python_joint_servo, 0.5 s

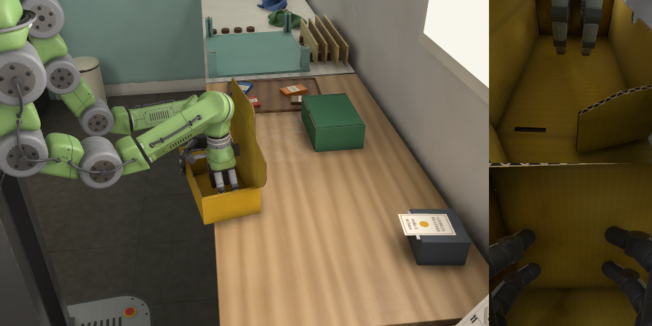R joints -15 -10 58 61 129 136 49, 495 -89 899, 3 0 -100, -9 100 0, 61, tips 18 -38 146, 18 39 147, -18 39 147, -18 -38 146. L joints 13 4 7 76 114 -118 35, 485 45 901, 11 -96 -27, -99 -11 -1, 126, tips 18 87 135, 18 -90 136, -18 -87 138, -18 88 137. Torso joints 757. Base. Camera 349 -1193 1711, 15 82 -55, 98 -21 -3
right.servo_j([-0.261, -0.178, 1.006, 1.063, 2.245, 2.370, 0.851])
right.gripper.move(0.061)
right.move_thumb(0.018, -0.038, 0.146)
right.move_index(0.018, 0.039, 0.147)
right.move_middle(-0.018, 0.039, 0.147)
right.move_ring(-0.018, -0.038, 0.146)
left.servo_j([0.230, 0.076, 0.122, 1.334, 1.989, -2.057, 0.614])
left.gripper.move(0.126)
left.move_thumb(0.018, 0.087, 0.135)
left.move_index(0.018, -0.090, 0.136)
left.move_middle(-0.018, -0.087, 0.138)
left.move_ring(-0.018, 0.088, 0.137)
torso.move(0.757)
base.move(0.000, 0.000, 0.000)

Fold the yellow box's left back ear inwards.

right.servo_j([-0.257, -0.141, 0.884, 1.076, 2.332, 2.240, 0.935])
left.servo_j([0.254, 0.247, 0.134, 1.139, 2.148, -2.402, 0.815])
left.move_thumb(0.018, 0.100, 0.128)
left.move_index(0.018, -0.105, 0.127)
left.move_middle(-0.018, -0.101, 0.129)
left.move_ring(-0.018, 0.103, 0.128)
